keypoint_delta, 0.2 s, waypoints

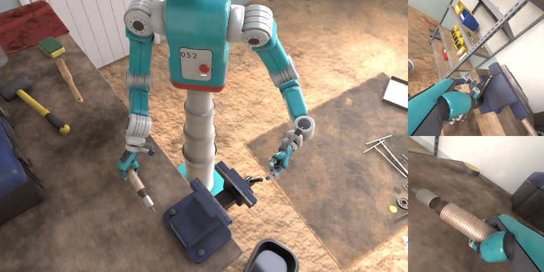R -197 780 383, 24 92 -31, -79 0 -61, 0, tips 10 32 77, 14 37 80, 3 29 77, -8 36 79, -18 42 71. L 177 705 394, -98 -1 -20, -18 -45 87, 0, tips 21 -52 62, 19 -73 80, 4 -26 42, -6 -25 39, -14 -25 36. Camera 805, 1 82 57, 100 -1 0

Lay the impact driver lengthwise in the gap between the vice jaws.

R493483513518484473518483473t504525481i499477486m501496497r500498499l500499500 L500500500501500501500500501t500499500i500500500m500500500l500500500
